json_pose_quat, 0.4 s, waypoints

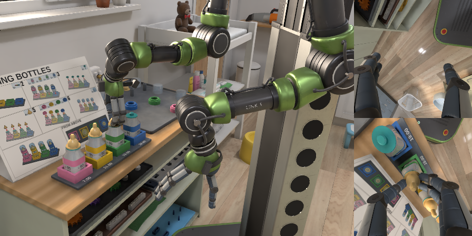R 436 -107 125, 0 0 -100, -36 93 0, 23, tips 0 -21 145, 12 20 147, -12 19 147. L 258 219 48, 30 0 -95, -95 0 -30, 126, tips 0 75 145, 12 -74 147, -12 -74 147. Base. Camera 429 911 592, -18 -89 -41, -98 17 5
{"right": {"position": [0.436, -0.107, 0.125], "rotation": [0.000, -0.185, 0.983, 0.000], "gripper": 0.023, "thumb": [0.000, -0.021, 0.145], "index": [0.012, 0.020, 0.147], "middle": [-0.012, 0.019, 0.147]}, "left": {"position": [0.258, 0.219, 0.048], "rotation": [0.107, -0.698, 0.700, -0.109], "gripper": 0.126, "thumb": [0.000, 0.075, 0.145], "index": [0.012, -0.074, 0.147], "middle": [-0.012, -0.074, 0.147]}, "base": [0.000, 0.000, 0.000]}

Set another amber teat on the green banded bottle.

{"right": {"position": [0.436, -0.108, 0.125], "rotation": [0.001, -0.185, 0.983, 0.000], "gripper": 0.024, "thumb": [0.000, -0.022, 0.145], "index": [0.012, 0.022, 0.147], "middle": [-0.012, 0.021, 0.147]}, "left": {"position": [0.258, 0.220, 0.048]}}
